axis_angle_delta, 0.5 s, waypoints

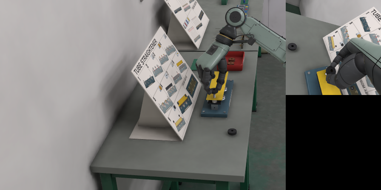R 514 97 952, 0 0 -100, 58 82 0, 11, tips 19 35 148, 21 77 150, 8 54 76, -14 52 67. Base. Camera 35 1573 1749, 41 -79 -46, -91 -41 -11

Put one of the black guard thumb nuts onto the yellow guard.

position: -0.1 -0.1 -1.0; gripper: 0.0; thumb: 0.1 1.2 -0.3; index: 0.2 -1.1 -0.3; middle: 0.0 0.0 0.0; ring: 0.0 0.0 0.0
base: 0.0 0.0 0.0
